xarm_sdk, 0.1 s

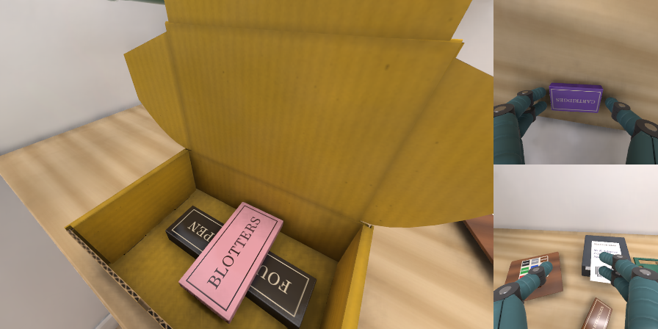R 445 -319 950, 81 13 -58, 15 -99 -1, 69, tips 0 -44 145, 12 43 147, -12 42 146. L 637 419 817, 16 0 -99, -15 99 -2, 88, tips 0 53 145, 12 -52 146, -12 -52 147. Base. Head 34 39. Camera 178 47 1029, 65 43 -63, 55 -83 0
right.set_servo_cartesian([444.6, -319.3, 950.4, -179.0, -54.7, 7.7])
right.set_gripper_position(465)
right.move_thumb(0.0, -43.6, 145.3)
right.move_index(11.5, 42.6, 146.8)
right.move_middle(-11.5, 42.4, 146.4)
left.set_servo_cartesian([637.1, 419.4, 817.0, -178.8, 9.3, -171.4])
left.set_gripper_position(591)
left.move_thumb(0.0, 53.2, 145.3)
left.move_index(11.5, -51.6, 146.0)
left.move_middle(-11.5, -51.7, 146.8)
base.move(0.0, 0.0, 0.0)
head.move(33.7, 39.1)

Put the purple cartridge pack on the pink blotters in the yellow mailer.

right.set_servo_cartesian([445.4, -319.0, 951.0, -179.0, -54.7, 7.7])
right.set_gripper_position(468)
right.move_thumb(0.0, -43.9, 145.3)
right.move_index(11.5, 42.9, 146.8)
right.move_middle(-11.5, 42.7, 146.5)
left.set_servo_cartesian([637.0, 419.8, 812.1, -179.4, 9.2, -171.4])
left.set_gripper_position(434)
left.move_thumb(0.0, 41.2, 145.4)
left.move_index(11.5, -39.7, 146.9)
left.move_middle(-11.5, -39.7, 146.8)
base.move(0.1, -0.1, 0.0)
head.move(33.7, 38.9)
